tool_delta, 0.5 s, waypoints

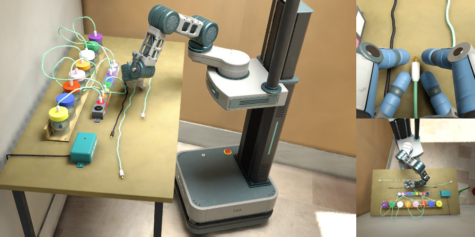R -137 1022 1625, 3 60 80, 69 57 -45, 28, tips 0 -24 157, 25 0 158, 0 23 157, -24 0 157. Base. Camera 1049, 4 61 79, 100 -6 0

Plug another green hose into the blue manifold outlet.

R497502504500500500480t500513498i486500497m500490497r513500498 B500500500
